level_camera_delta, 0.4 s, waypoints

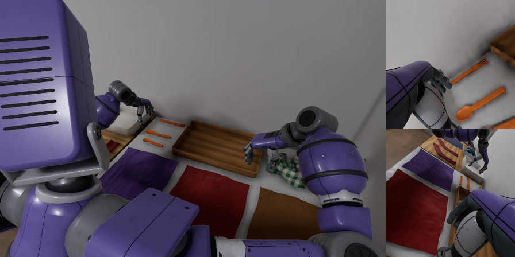R 197 494 443, 0 100 0, -83 0 56, 45, tips 15 17 124, 21 76 126, 4 77 125, -12 77 122. L -250 564 823, -1 100 0, -41 0 -91, 80, tips 15 1 125, 21 -94 126, 4 -94 125, -13 -95 122. Base. Camera 1468, -2 61 79, 100 3 0

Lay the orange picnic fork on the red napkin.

R500500500500500500500t500500500i500500500m500500500r500500500 L584561587501500500501t500500500i500500500r500500500 B500500500
